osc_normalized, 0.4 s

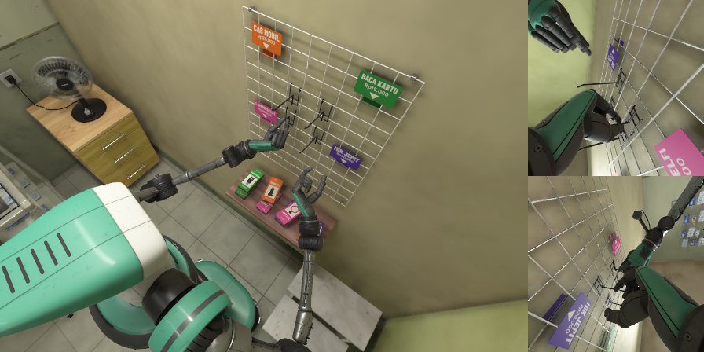R 558 -176 406, 78 4 62, -5 100 0, 23, tips 15 21 125, 15 73 126, 6 44 74, -10 40 66, -21 39 60. L 605 0 490, 78 4 62, -5 100 0, 0, tips 15 -39 124, 16 -53 126, 6 -44 65, -10 -41 58, -21 -41 52. Base. Camera 101 -342 1131, 40 34 -85, 66 -75 1

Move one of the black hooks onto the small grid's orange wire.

[0.157, 0.318, 0.145, -0.011, -0.002, 0.011, 0.53, 0.000, 0.000, 0.000, 0.000, 0.000, 0.000, 0.000, 0.000, 0.000, 0.000, 0.000, 0.000, 0.000, 0.000, 0.000, -0.168, 0.117, 0.175, 0.000, 0.000, 0.000, 1.00, 0.000, 0.000, 0.000, 0.000, 0.000, 0.000, 0.000, 0.000, 0.000, 0.000, 0.000, 0.000, 0.000, 0.000, 0.000, 0.000, 0.000, 0.000]
